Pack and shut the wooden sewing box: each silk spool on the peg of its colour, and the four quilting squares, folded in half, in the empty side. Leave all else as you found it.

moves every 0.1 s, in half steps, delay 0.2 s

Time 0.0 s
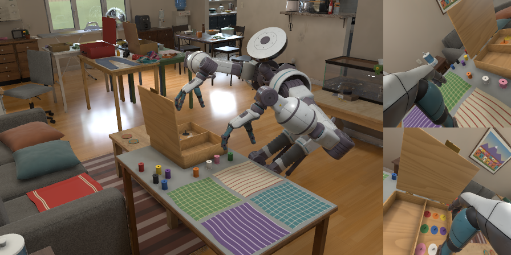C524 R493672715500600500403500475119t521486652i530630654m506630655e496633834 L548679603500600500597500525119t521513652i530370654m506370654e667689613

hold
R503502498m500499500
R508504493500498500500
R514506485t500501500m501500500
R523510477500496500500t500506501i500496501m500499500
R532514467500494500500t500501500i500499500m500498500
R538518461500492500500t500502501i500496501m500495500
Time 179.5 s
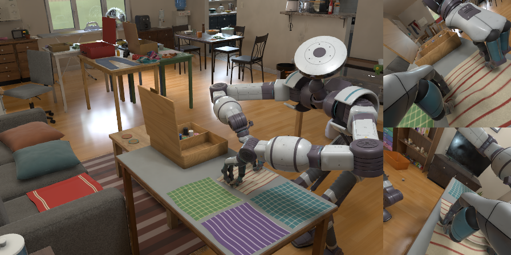C524 R575728634501600498559498419000t522554650i530571654m506570652e537671765 L545729601499600501559501419022t522460652i530418654m506418654e653656519

Lm500504500
L499502498t500495499i500506499m500504500
Li500505499
Lt500496499i500506499m500503500
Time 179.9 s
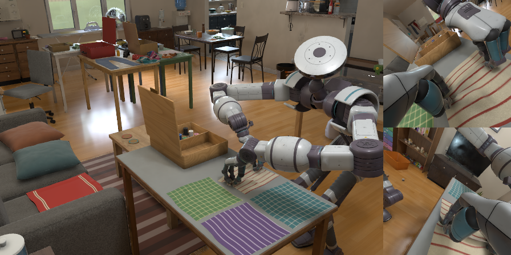C524 R575728634501600498559498419000t522554650i530571654m506570652e537671765 L545730601500600500559501419003t523448649i530427652m506423653e653656519

Lt500495499i500506499m500503500
Lt500494498
Lt500493498i499507498m500504499
hold
Lt500492498i500508498
Lm501504499
hold
R500500500 L500502500t500491497i500509497m501505499
R500498500 L500500500
R500492500 L500494500i499509497m500505498
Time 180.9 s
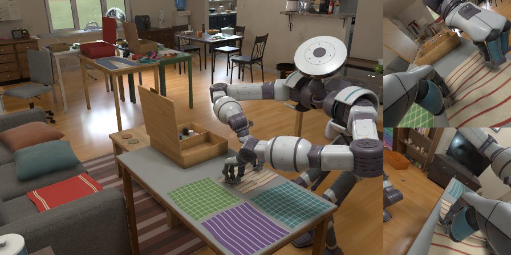C524 R575728634501600498559498419000t522554650i530571654m506570652e537671765 L545729600499600500559501419001t523448650i530428653m506426654e653656519

R500486500i499489496m500497499 L500488500t500490497m500505498
R500482500 L500482500
R500480500 L500480500
R500478500i500489496 L500478500t501490496i500510497m500505498
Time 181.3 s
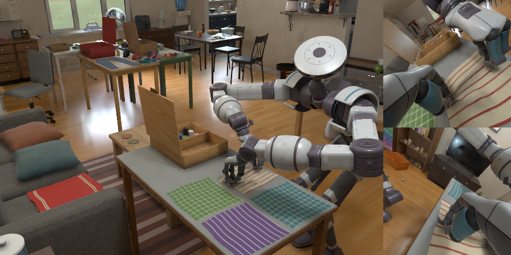C524 R575725634501600498559498419000t522554650i529570654m506569652e537670765 L545727600500600500559500419000t523448651i530428654m506428654e653655519

R499476498t502509497 L498478501
R501472497 L497472502t501489496e498480501
R504466495 L498466504
R506460494i499489496 L496458505
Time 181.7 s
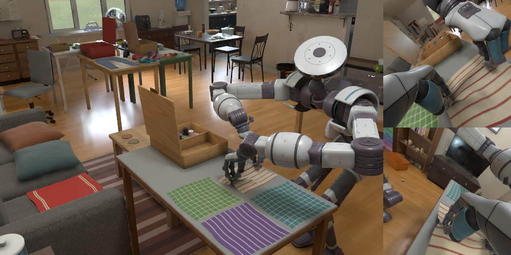C524 R575721634501600498559498419000t522554650i530570654m506569652e537669765 L545723601499600500559501419000t523448651i530428654m506428653e653654519

R505458492t502510496e495472487 L496458505i499510496
R503458494 L494458506
R503458494503500501500 L494460506
R505458492 L494458506
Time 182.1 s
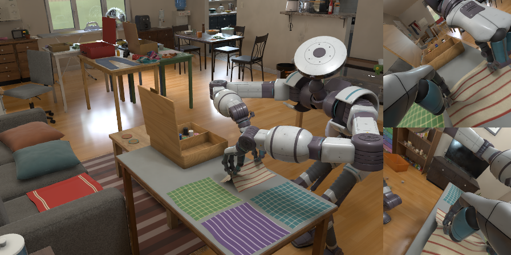C524 R576713633501600498559498419000t521554651i530569654m506569652e536665763 L544715601499600500559500419000t523448651i529428654m506428653e652650519

R507458491 L497458506e494474506
R505458492 L497458506e494472506
R503458494 L495456508e491480505
R504466495e495486491 L496466505e493490504
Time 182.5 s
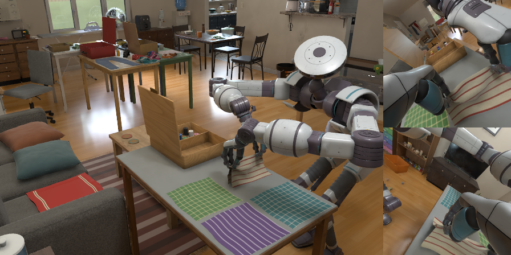C524 R577705631501600499559499419000t521554651i529569654m506569652e535660761 L543707602500600500559500419000t523448651i529428654m506428653e652647520

R504470495 L495470503
R501474495 L495472503500500500500
R504488500 L500488504
L498494501
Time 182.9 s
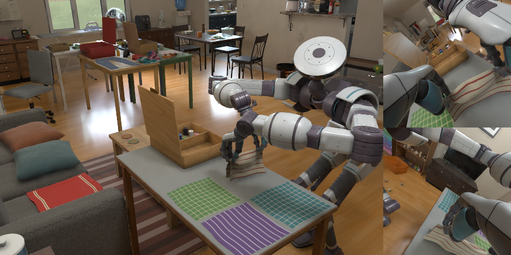C524 R578698630501600499559499419000t521554651i529569654m506569652e535656759 L542699603500600500559500419000t523448651i529428654m506428653e651643521

hold
R499500498
hold
hold
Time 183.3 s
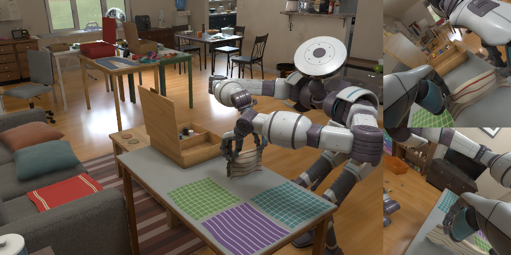C524 R578696630501600499559499419000t521554651i529569654m506569652e535655758 L542698604500600500559500419000t523448651i529428654m506428653e650642521

hold
hold
hold
hold
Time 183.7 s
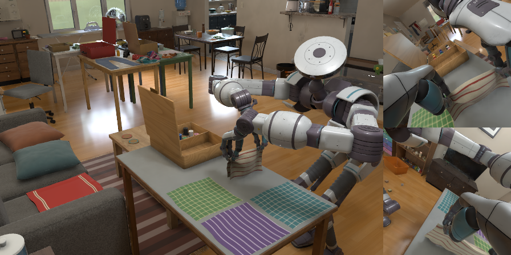C524 R578696630501600499559499419000t521554651i529569654m506569652e535655758 L542698604500600500559500419000t523448651i529428654m506428653e650642521

hold
hold
hold
hold
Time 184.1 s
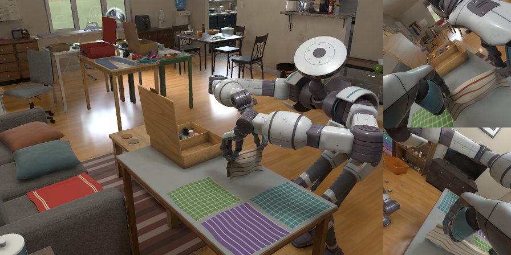C524 R578696630501600499559499419000t521554651i529569654m506569652e535655758 L542698604500600500559500419000t523448651i529428654m506428653e650642521

hold
R493502504501500502500 L495500503
R486502511 L485500509
R470504520 L470502520
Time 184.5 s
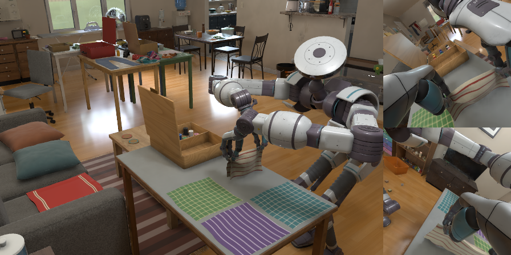C524 R578696630500600500559499419000t521554651i529569654m506569652e535655758 L542698604500600500559500419000t523448651i529428654m506428653e650642521

R456506528 L457504530
R442508536 L445506537e441492530
R437508542 L437506542e433492535
R432508547501500502500e517508548 L433504544e430494539
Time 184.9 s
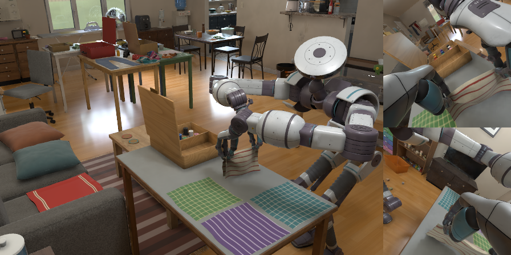C524 R571697634500600500559500419000t521554651i529569654m506569652e536657763 L536699608500600500559500419000t523448651i529428654m506428653e644643524

R433512549e516510546 L435510548e431504541
R432502547e519498544 L433500549e435496543
R440512552e519508544 L440508552e436502545
R443510557e521506548 L442508555e438502548
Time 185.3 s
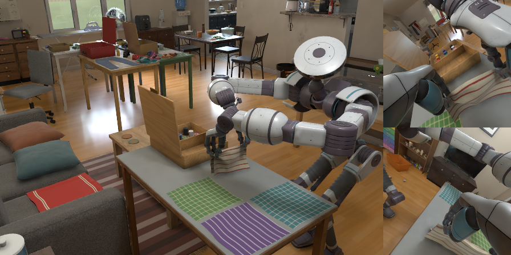C524 R556699645500600500559500419000t521554651i529569654m506569652e540659775 L521700618501600500559500419000t523448651i529428654m506428653e627642534

R445510560e523506547 L445510560e439500550
R447510564e526506548 L447512564e441504549
R450510564e526504548 L451510566e446504550
R454510564e526504545 L454510564e445500553
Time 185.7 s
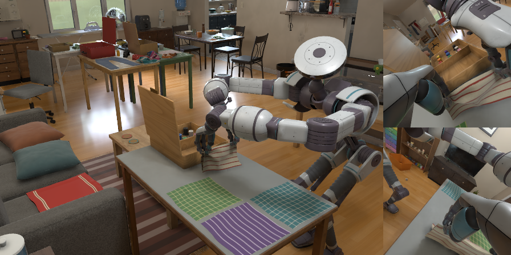C524 R545701657500600500559500419000t521554651i529569654m506569652e545660785 L509702630501600500559500419000t523448651i529428654m506428653e614642544

R455510561e525504543 L456508563
R459508557e521502532 L459508557
R463508552e519502528 L465510551
R465506546e517500525 L465506546
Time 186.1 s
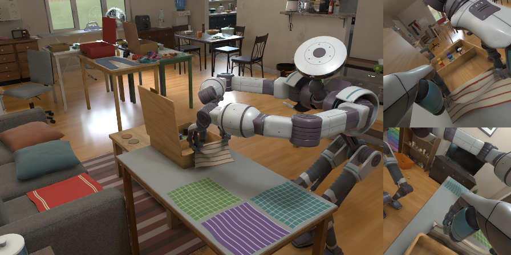C524 R536703668500600499559500419000t521554651i529569654m506569652e549661792 L501704641500600500559500419000t523448651i529428654m506428653e606642552

R466508545e517502525 L466506545
R468510544e516500523 L466508545
R468514544 L470512543
R475520536 L475522536
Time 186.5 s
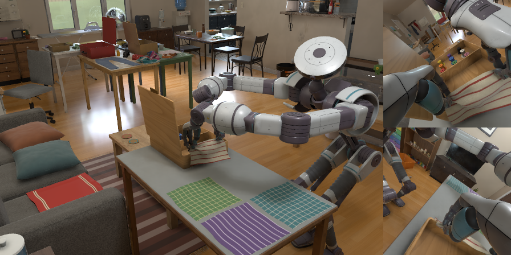C524 R529704677500600499559500419000t521554651i529569654m506569652e553661798 L494705651500600500559500419000t523448651i529428654m506428653e598643561

R480524526 L481524527
R486528520 L486528520
R487530517503500501500 L489530516
R489530516 L487530517e490512518
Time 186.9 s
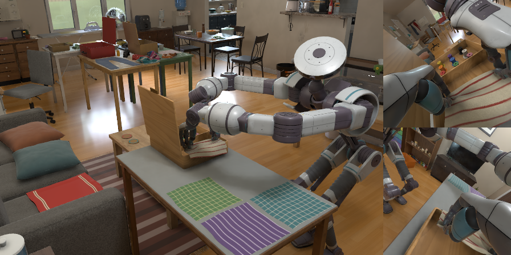C524 R524708684500600500559500419000t521554651i529569654m506569652e556662801 L489709658500600500559500419000t523448651i529428654m506428653e593646569

R489530516 L487532517e490514518
R487530517 L488530519e487512522
R486530520 L487532517
R487522517 L485520518
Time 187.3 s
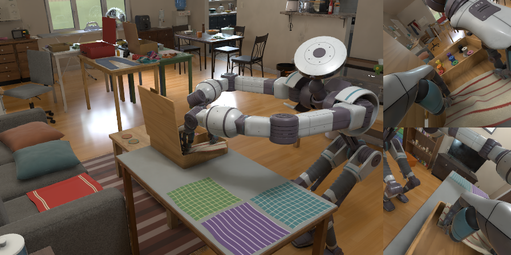C524 R522715688499600501559501419000t521554651i529569654m506569652e557664803 L486716661500600500559500419000t523448651i529428654m506428653e590649572

R490518518 L489518516
R489512516 L489510516
R487510517 L490510518
R489508516 L490508518
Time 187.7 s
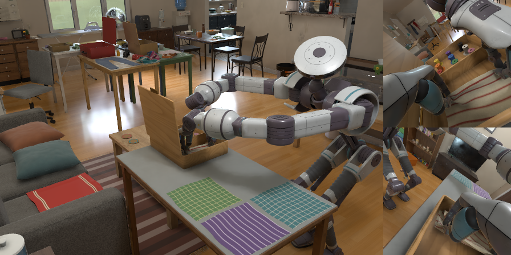C524 R519719692499600501559501419000t521554651i529569654m506569652e558665804 L483720665500600500559500419000t523448651i529428654m506428653e587653577

R490506515 L489506513
R493504509 L492504510
R496502505
L498502501
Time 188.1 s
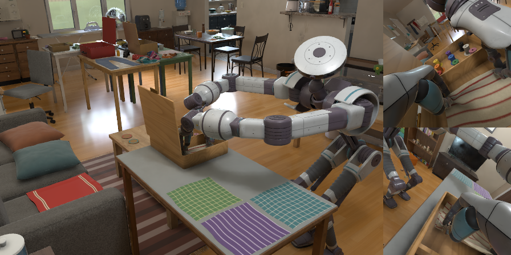C524 R517721694499600500559501419000t521554651i529569654m506569652e559665805 L481722668500600500559500419000t523448651i529428654m506428653e586654580

L500500500
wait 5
R500498500t502506498i500492497m500499500 Lt501490497i500510497
Rt501503499i500494498 L500498500t501491497i500509497
R500498500t501502500i500495499m500500501 Lt500492497i500508497m500504499
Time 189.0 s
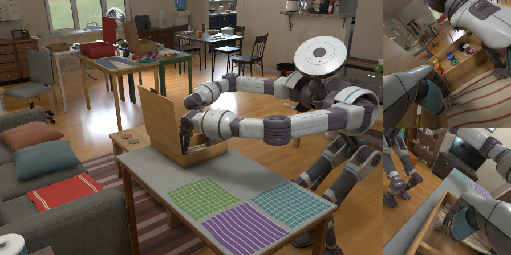C524 R517721695499600501559501419000t521554651i529569654m506569652e559666805 L481722668500600500559500419000t523448651i529428654m506428653e586654581

R500498500t501497501i500498500m500502501 L500496500t500499500i500504499m500501500
R500496500t500491502i500504500m500505501 Lt499508502i501498500m500497501
Rt500488502i500507500m500507501 L500496500t499511502i501496501m500496501
R500496500t500492502i500505501m500503501 Lt499511502
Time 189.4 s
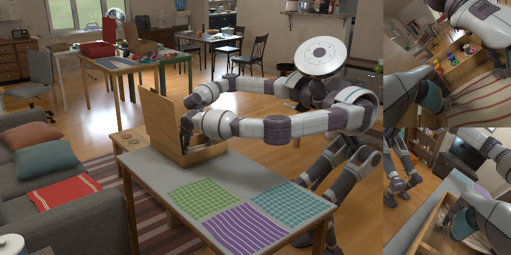C524 R517720695499600501559501419000t521552651i530568654m506569653e559665805 L481721668500600500559500419000t522449651i529428654m505428654e586654581

Rt500493501i500506501m500504501 L500496500t500509501i500494501m500495500
R500496500t500497500i500503500 L500496500t500503500i500498500m500498500
R500496500t500495500i500505500m500505500 L498496501t500504500i500496500m500496500
R499492503t500499500i500501500m500501500 L497492502t500501500i500499500m500499500
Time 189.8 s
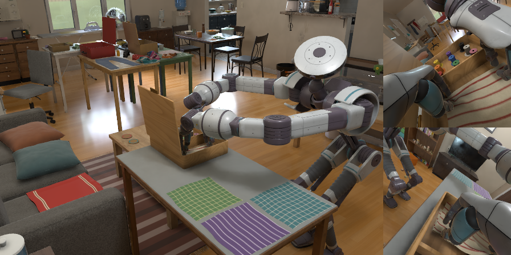C524 R517720695499600501559501419013t521541654i530575655m505575655e559665805 L481721668500600500559500419016t521460654i530424655m506424655e586654581

R496486505t500497500i500503500m500503500 L496486505t500504500i500496500m500496500
R495480508 L497480506t500502500i500498500m500499500e497484506
R493478509t500495500i500505500m500505500 L496480509t500505500i500495500m500495500e496482509
R495480508t500498500i500501500m500501500 L495478508t500501500i500499500m500499500
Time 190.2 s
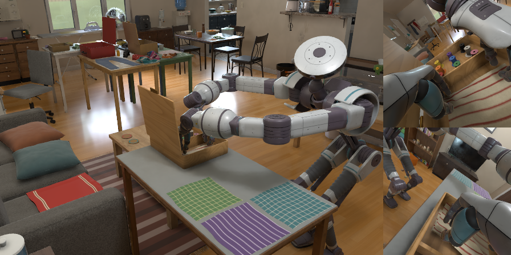C524 R517718695499600501559501419020t521538653i530578655m505578655e559665806 L481719669500600500559500419022t521463653i530421655m505421655e585653582

R494480506t500496500i500504500m500504500 L495480508t500504500i500496500m500496500
R496478505t501498500i500501500m500501500 L496476505t500501500i500499500m500499500
R497470502t501495500i500505500m500505500e502488503 L499470503t500505500i500495500m500495500
R500464500t500499500i500501500m500501500e501486502 L500462500t500501500i500499500m500499500
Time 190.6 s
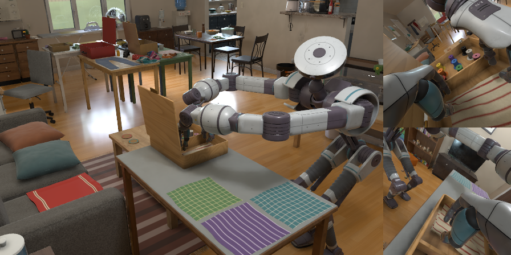C524 R515714697499600501559501419027t521534653i530582655m505582655e560664806 L480715670500600500559500419029t521467653i530417655m505417655e585650583

R502460499t500496500i500504500m500504500e500486500 L502460499t500504500i500496500m500496500
R502466499t500499500i500501500m500501500e496492498 L502466499t500501500i500499500m500499500
R499470498t500495500i500505500m500505500e496488498 L500472500t500505500i500496500m500496500
R499478498t500498500i500501500m500501500e500496500 L500480500t500502500i500499500m500499500
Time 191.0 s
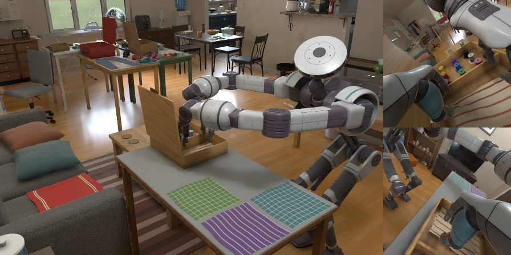C524 R515707697499600500559501419034t521531653i530585655m505585655e559662806 L480708670500600500559500419036t521470653i530414655m505414655e585647584

R499482498t500495500i500504500m500504500e500494500 L497480499t500505500i500496500m500496500
R503492501t500493500i500506500m500506500 L502490499t500507500i500494500m500493500
Rt500493500i500508500m500507500 Li500493500
Ri500505500
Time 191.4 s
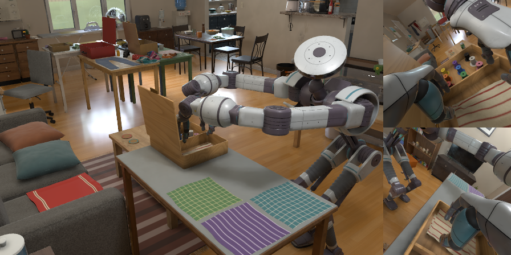C524 R515702697499600500559501419041t521527653i530589655m505589655e559660805 L479703670500600500559500419042t521473653i530411655m505411655e585644584

hold
hold
R499502498
R501504497t500502500i500498500m501498500
R501510495
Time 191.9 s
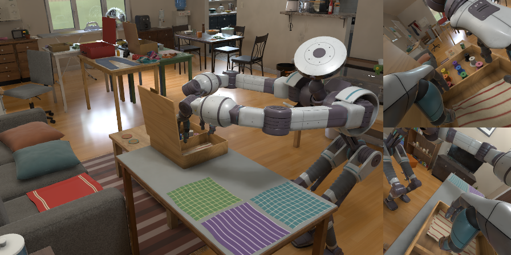C524 R515701697499600501559501419055t521520653i530596655m505596655e559660806 L480702670500600500559500419055t521480653i530404655m505404655e585644583

R500512493t500504500m500498500
R499516491t500501500
R501518490t500505499i500497499m500498499
R503522489t500501500i500498500m500498500
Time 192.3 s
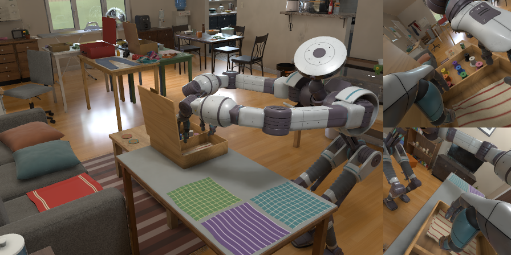C524 R515703696499600501559501419051t521522653i530594655m506594655e559661805 L480702670500600500559500419055t521480653i530404655m505404655e585644583

R503520489t500504500i500496500m500495500
R501520490t500503500i500496500m500495500
R501520490t500504500i500495500m500495500
R501520490t500504500i500496500m500495500
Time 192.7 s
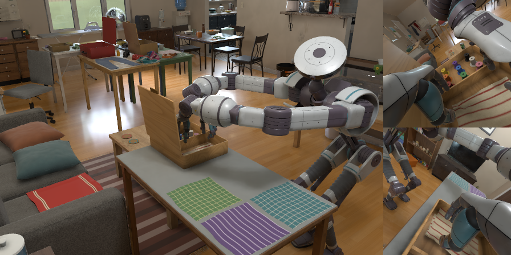C524 R516707694499600501559501419046t521525653i530591654m506591655e558662804 L480703670500600500559500419055t521480653i530404655m505404655e585644583

R503520489i500496500m500495500
R503520489t500504500i500496500m500495500
R501522490t500504500i500496500m500495500
R499522491t500504500i500496500m500495500
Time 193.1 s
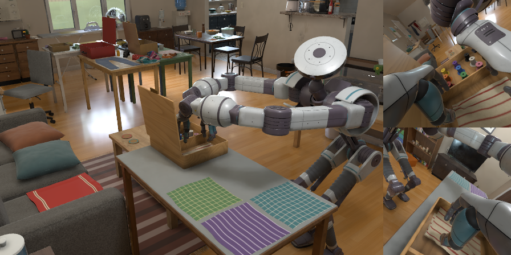C524 R516711692499600501559501419035t522530653i530586654m506585655e557663803 L480702670500600500559500419055t521480653i530404655m505404655e585644583

R500522493t500504500i500496500m500496500
R501526495t500504500i500496500e500502500
R502530496t500504500i500496500e499500498
R501532497t500503499i500499499m500498499
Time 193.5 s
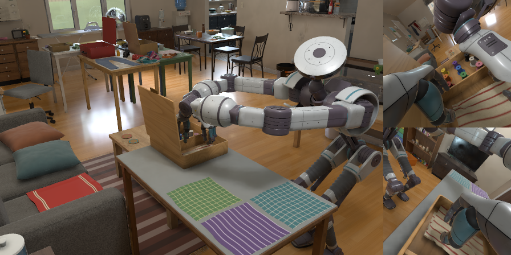C524 R516716690499600501559501419024t522535653i530580654m506578655e556665802 L480703670500600500559500419055t521480653i530404655m505404655e585644583

R500532500t500508498i500495499m500496499
R498528501t500499500i500501500m500499500
R500522500t500503500i500498500m500499500
R500514500t500507498i500496499m500498499
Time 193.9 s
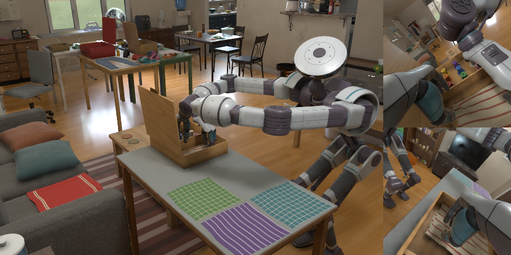C524 R516723689500600501559501419015t522541652i530576654m506575654e556667802 L480703670500600500559500419055t521480653i530404655m505404655e585644583

R501508502t501511498i500493499
R500504500t499497501i500502501m500502501
hold
R500502500t499492502m500503501
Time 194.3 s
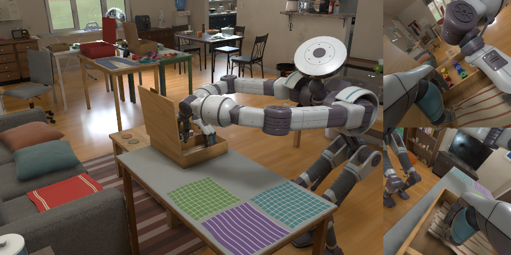C524 R516725689499600501559501419005t522548651i530572653m506574653e556667802 L480702670500600500559500419055t521480653i530404655m505404655e585644583

hold
hold
hold
hold
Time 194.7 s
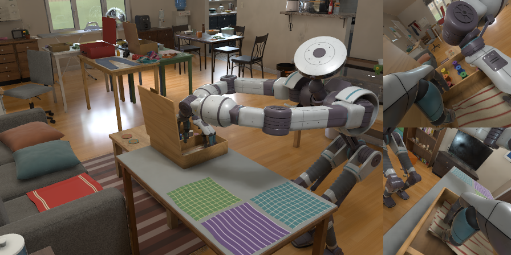C524 R516725689499600501559501419017t521539653i530577654m506577654e556667802 L480702670500600500559500419055t521480653i530404655m505404655e585644583

R498500501
R498500504
R497500506
R493500509
R492500510
R493502511
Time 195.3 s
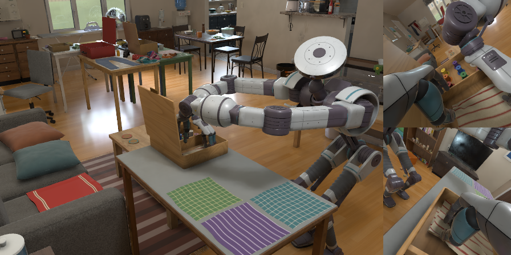C524 R516725690499600501559501419017t521539653i530577655m506577654e556667802 L480703670500600500559500419055t521480653i530404655m505404655e585644583

R493502511
R493500511
R492500510
R493500509
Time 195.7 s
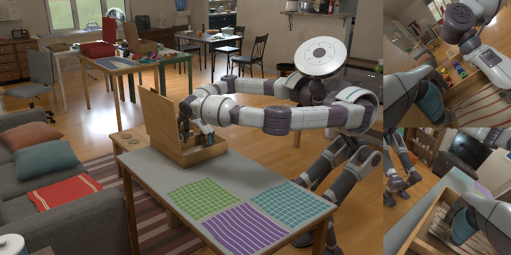C524 R514725692499600500559501419017t521539653i530577655m506577654e557668803 L480702670500600500559500419055t521480653i530404655m505404655e585644583

R494500506
R496500505
R498500504i500499500
hold
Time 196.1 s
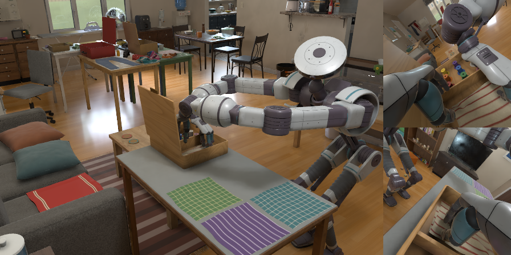C524 R513725694499600501559501419017t521539653i530577655m506577654e557668803 L480703670500600500559500419055t521480653i530404655m505404655e585644583

hold
hold
R500496500t500499500
R500488500t500498500i500502500m500502500
R501474497 L501500497t501501500m500499500
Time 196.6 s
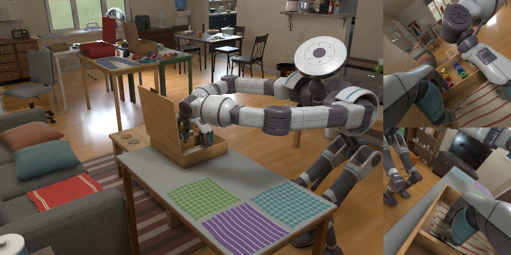C524 R513725694499600501559501419017t521539653i530577655m506577654e558668803 L480702670500600500559500419055t521480653i530404655m505404655e585644583

R502462496 L504500495t501500500m501500500
R502452496t500497500i500503500m500503500e497478499 L506500494t500501500i500499500m500499500
R502446496t500498500i500502500m500501500 L505500492t500501500
R501440495t500496500i500504500m500504500 L503500494t500502500m500499500
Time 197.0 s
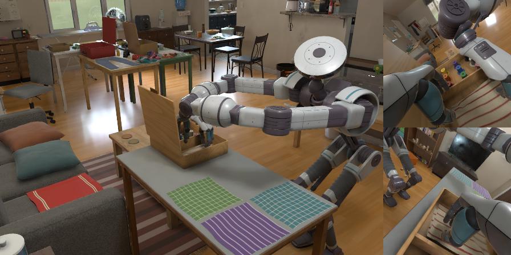C524 R513720694499600501559501419021t521537653i530578655m506579654e557666803 L480703670500600500559500419056t521480653i530404655m506404655e585644583

R505442492t501499500i500501500m500501500 L507500491t500501500
R511448484t501496500i500504500m500504500 L513500483t500502500i500499500m500499500
R524454470t500499500i500501500m500501500 L522500466t500501500e520492463
R541470448t500496500i500504500m500504500 L537498445i500498500m500499500e535492437
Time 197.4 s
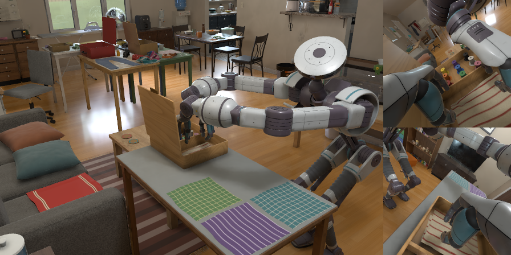C524 R514708693499600500559501419027t521534653i530582655m506582654e557663803 L481703668500600500559500419058t521481653i530403655m506403655e586644581

R554486431t500499500i500501500m500501500e481496476 L550498427t500501500e546492421
R561498422499500498500t500496500i500504500m500504500e478500471 L558500417m500499500e554496415
R559496419497500499500t500499500i500501500m500501500e478498467 L558498417e557496415
R563498421t500496500i500504500m500504500e476500463 L560500420502500499500t500501500m500499500e559498419
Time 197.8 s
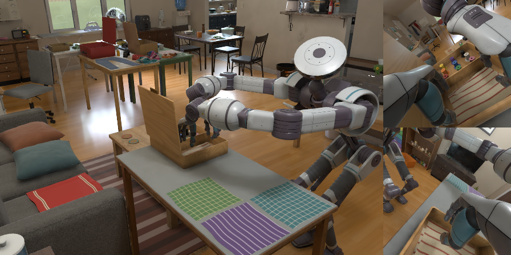C524 R523703682499600501559501419033t521531653i530585655m506585654e554661799 L490703656499600500559500419060t521482653i530401655m506402655e592643570

R563496421t500499500i500501500m500501500e473500458 L558500421i499499500m500499500e560502425
R561496422t500495500i500504500m500504500e471500455 L556500418t500501500e563504430
R557498420t500499500i500501500m500501500e469500448 L553502417t500501500m500499500e564504435
R550500415t500496500i500504500m500504500e467500440 L546502412e561508438
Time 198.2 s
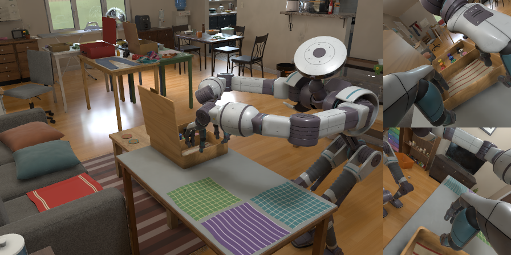C524 R535702666499600500559501419039t521529653i530588655m506588654e549661791 L502702640499600501559501419062t521483653i530401655m506401655e605642553

R540502411t500499500i500501500m500501500e465500430 L535502410t500501500i500499500m500499500e558512445
R526504406t500495500i500504500m500504500e463502422 L520508404e551520456
R509506404497500499500t500499500i500501500m500501500e466502415 L505508402t500501500m500499500e540518465
R492510405t500496500i500504500m500504500e467504413 L488512405t500501500i500499500e527522479
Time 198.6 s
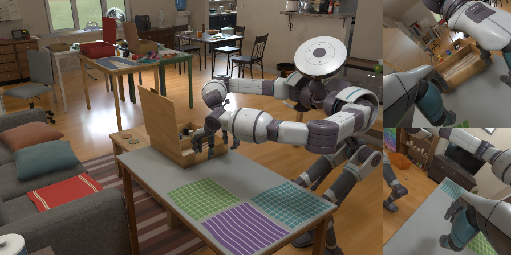C524 R545702648499600500559501419045t521526653i530591655m506591655e542660779 L510703623499600501559501419063t521484653i529400655m506400655e617644541

R478512408t500499500i500501500m500501500e471506412 L473512407500500500500m500499500e513520490
R468512410t501495500i500504500m500504500e475506410 L463514410t500501500e499520498
R461512411t501499500i500501500m500501500e480506412 L458512409500500500500t500502500i500499500m500499500e492518502
R460514412t500496500i500504500m500504500e483506412 L457514412e486520508
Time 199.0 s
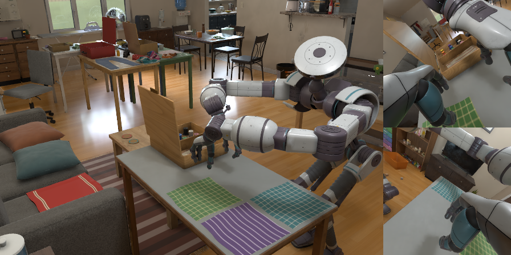C524 R543704629500600500559500419051t521523653i530594655m506594655e535661761 L507705603499600501559502419065t521485653i529399655m506399655e623648535

R460514412t500499500i500501500m500501500e488506412 L455512413i500499500m500499500e482516513
R460514412t500495500i500504500m500504500e491506410 L456514414e479516515
R460512412t500499500i500501500m500501500e493506409 L456514414i500499500m500499500e476516521
R459516415t500496500i500504500m500504500e497506409 L457514412e468516524
